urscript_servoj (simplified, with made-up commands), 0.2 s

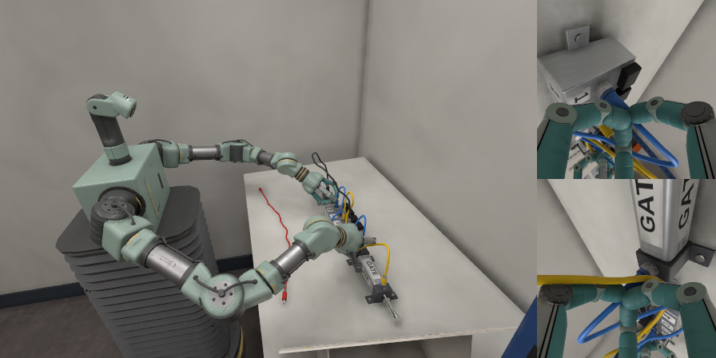R joints 66 39 -57 76 -128 57 46, 743 -226 85, 70 39 -60, -68 63 -38, 1, tips 0 -10 134, 3 3 128, -9 8 135. L joints 75 22 -77 77 -143 49 85, 743 11 86, 70 -45 -55, 68 65 33, 1, tips 0 10 134, 4 -2 129, -7 -8 135. Torso joints 287. Base. Camera 419 -860 718, 7 87 -49, 99 -13 -9
right: servoj([1.1533, 0.6829, -0.9876, 1.3327, -2.2296, 0.9923, 0.8112])
right: rq_move(253)
right: set_thumb([0.000, -0.010, 0.134])
right: set_index([0.003, 0.003, 0.128])
right: set_middle([-0.009, 0.008, 0.135])
left: servoj([1.3163, 0.3773, -1.3462, 1.3396, -2.5035, 0.8472, 1.4821])
left: rq_move(253)
left: set_thumb([0.000, 0.010, 0.134])
left: set_index([0.004, -0.002, 0.129])
left: set_middle([-0.007, -0.008, 0.135])
set_torso([0.287])
set_base([0.000, 0.000, 0.0000])

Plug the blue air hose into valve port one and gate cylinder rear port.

right: servoj([1.1530, 0.6836, -0.9862, 1.3357, -2.2299, 0.9907, 0.8126])
right: rq_move(224)
right: set_thumb([0.000, -0.021, 0.134])
right: set_index([0.018, 0.011, 0.132])
right: set_middle([-0.018, 0.011, 0.133])
left: servoj([1.3150, 0.3774, -1.3457, 1.3396, -2.5047, 0.8462, 1.4821])
left: rq_move(223)
left: set_thumb([0.000, 0.021, 0.133])
left: set_index([0.018, -0.010, 0.133])
left: set_middle([-0.018, -0.011, 0.132])
